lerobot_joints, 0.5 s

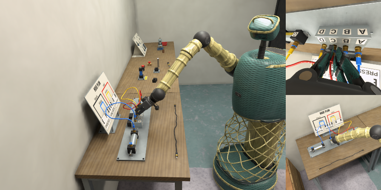R joints 133 -11 11 82 -64 -44 108, 955 -121 985, 50 -50 -71, 71 70 1, 11. Torso joints 567. Base. Camera 1264 1142 1793, -24 -85 -46, -95 30 -8
{"j1.pos": 132.6, "j2.pos": -11.0, "j3.pos": 11.3, "j4.pos": 82.3, "j5.pos": -64.2, "j6.pos": -44.0, "j7.pos": 107.8, "grip.pos": 10, "t1.pos": 566.7, "forward.pos": 0.0, "left.pos": 0.0, "turn_left.pos": 0.0}

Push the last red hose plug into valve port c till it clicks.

{"j1.pos": 130.5, "j2.pos": -10.0, "j3.pos": 11.7, "j4.pos": 81.4, "j5.pos": -63.1, "j6.pos": -43.6, "j7.pos": 106.6, "grip.pos": 0, "t1.pos": 565.0, "forward.pos": 0.1, "left.pos": 0.0, "turn_left.pos": 0.0}
